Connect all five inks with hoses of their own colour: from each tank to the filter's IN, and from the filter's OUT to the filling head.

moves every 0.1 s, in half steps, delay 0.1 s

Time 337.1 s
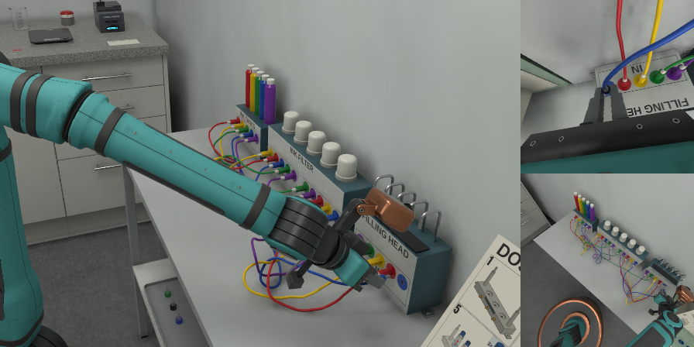C528 R558660447568566531459499591013

hold
hold
hold
hold
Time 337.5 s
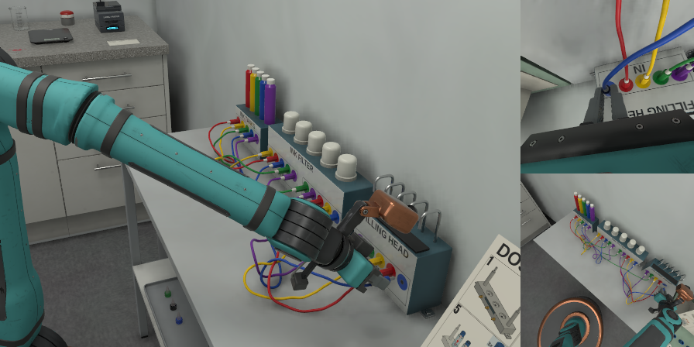C528 R559661448569566530460500592013

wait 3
R498496502
hold
hold
R498496500
hold
hold
R506510503504500502500
R511524506508500503500
R519528509511500506500
R521520511513500506500
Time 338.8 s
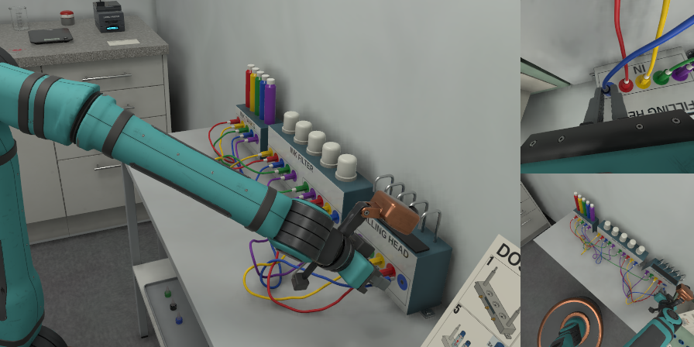C528 R560662448568566531460498592013

R521510511513498506500
R521502511513498506500
R521500511
R523498513506500501500
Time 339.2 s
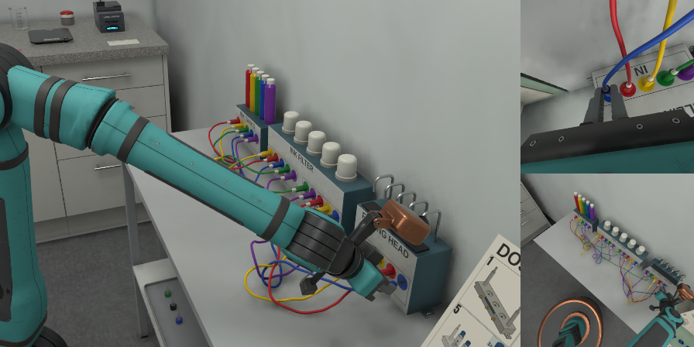C528 R564665449566566535460491591013

R523498513500500498500
R526500514497502494500
R526500514495502491500
R525500511493502489500
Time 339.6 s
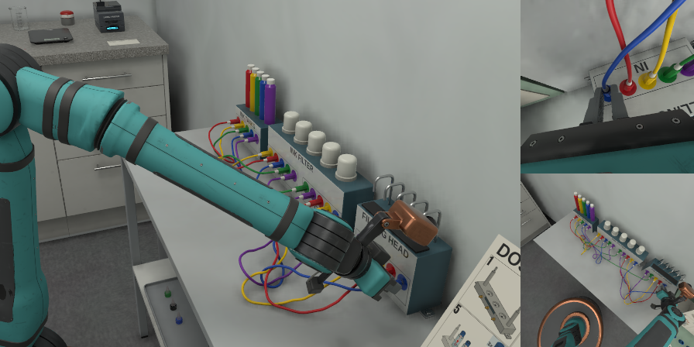C528 R566665451565566537460489591013

R527500512491500489500
R527500512489500489500
R525500511489500489500
R521500511491502491500
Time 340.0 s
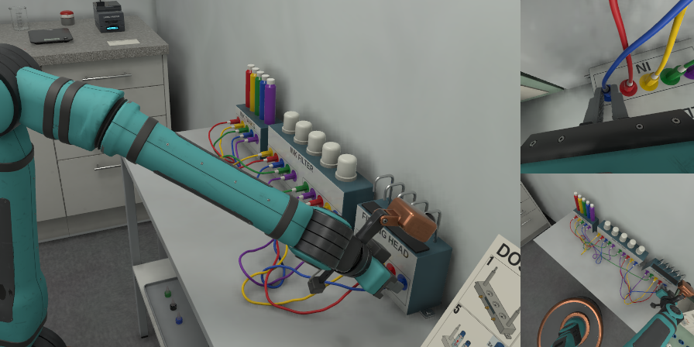C528 R567665451567566534460494591013

hold
hold
hold
hold
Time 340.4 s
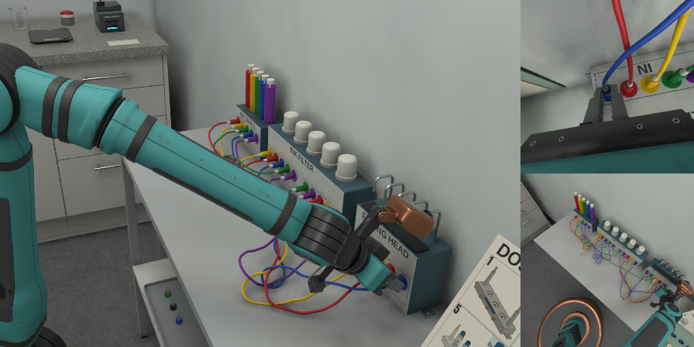C528 R567665451568566531460499592013

R519500509507500495500
R519502509515500496500
R519502509520500499500
R519502509522502499500
R519502510511502495500
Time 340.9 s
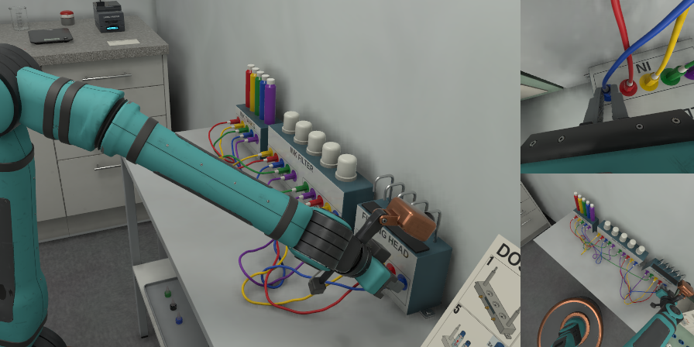C528 R567665451568565535459493591013

R519502510499502492500
R519502510489502489500
R519502510484502486500
hold
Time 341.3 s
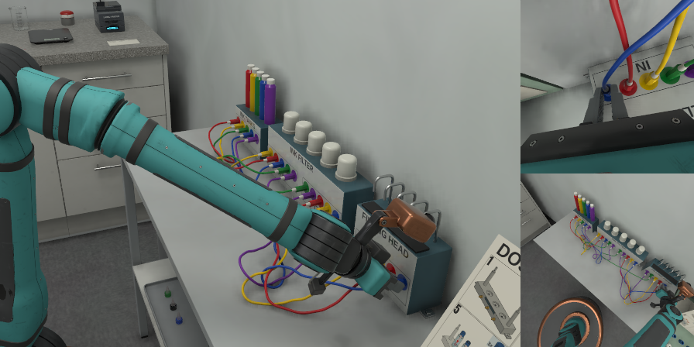C528 R567665451569564535460494591013

hold
R519502509497500494500
hold
hold
hold
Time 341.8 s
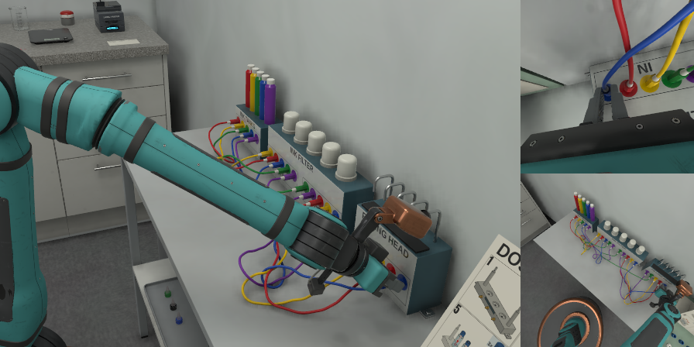C528 R567665451571563531460499592013

R507500505498500500500
R498498500495500505500
R496498499
hold
hold
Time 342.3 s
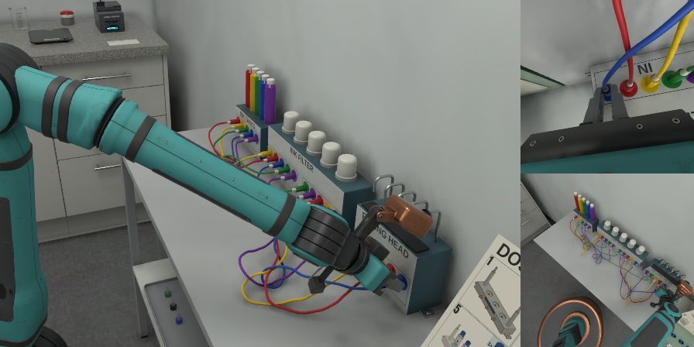C528 R567665451569565530460500592013

hold
hold
R498500500500500502513
hold
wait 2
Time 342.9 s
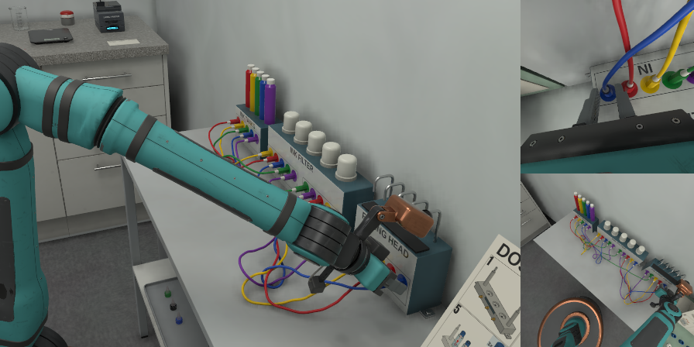C528 R567665451569566530460500592026

R496492501
R486472496
R475448491
R454420482
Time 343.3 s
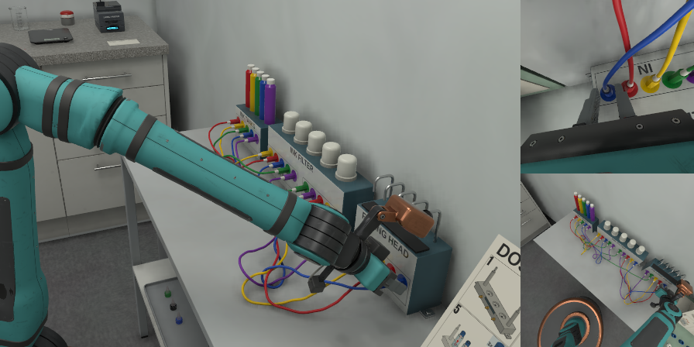C528 R567665451569566530460499592026

R435404473500500500514
R418398467
R404400459
R399406457
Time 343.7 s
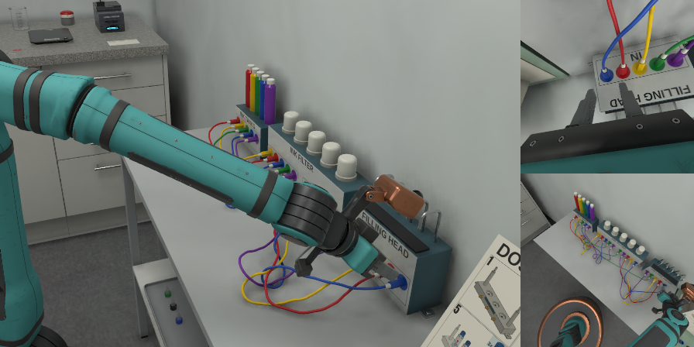C528 R559652447569566530460500592040

R397410456
R402418459
R412428464
R429442473
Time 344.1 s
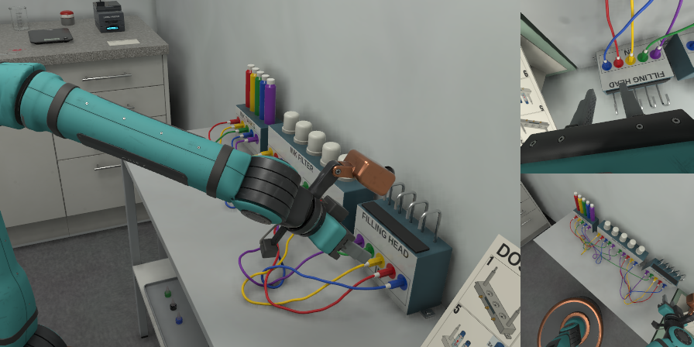C528 R544638441569566530460500592040

R446456479
R467472488
hold
R492494497
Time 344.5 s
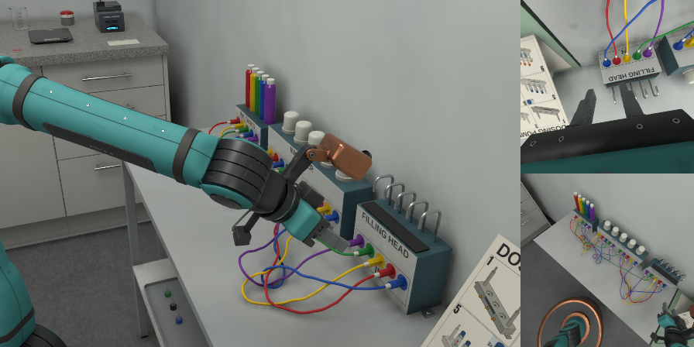C528 R534630437569566530460500592040

hold
hold
hold
hold
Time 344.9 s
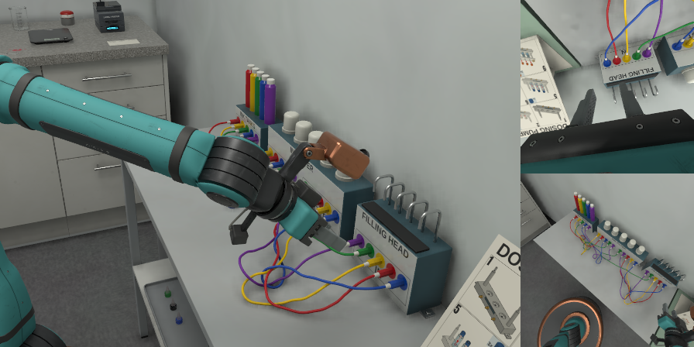C528 R534630436569566530460500592040

hold
hold
hold
hold
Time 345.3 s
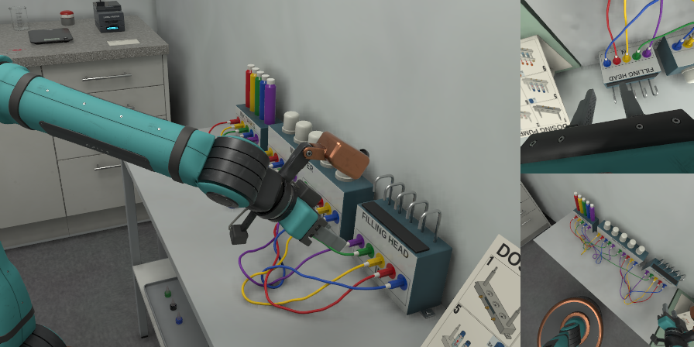C528 R534630436569566530460500592040

done
